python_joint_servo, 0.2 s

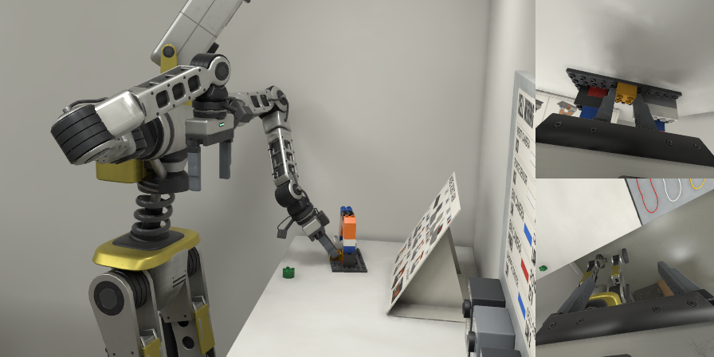R joints 113 69 -78 134 -60 107 -109, 269 -240 369, 0 0 -100, 0 -100 0, 110. L joints -5 92 -58 122 -11 -46 -60, 292 444 29, 56 25 -79, -40 91 1, 30. Torso joints 476. Base. Camera 959 -1530 687, -39 89 -21, 91 41 1
right.servo_j([1.969, 1.196, -1.357, 2.340, -1.040, 1.870, -1.899])
right.gripper.move(0.110)
left.servo_j([-0.080, 1.612, -1.015, 2.136, -0.185, -0.802, -1.053])
left.gripper.move(0.030)
torso.move(0.476)
base.move(0.000, 0.000, 0.000)

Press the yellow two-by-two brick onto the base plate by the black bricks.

right.servo_j([1.971, 1.195, -1.355, 2.338, -1.038, 1.872, -1.899])
left.servo_j([-0.080, 1.614, -1.016, 2.140, -0.187, -0.805, -1.050])
left.gripper.move(0.020)
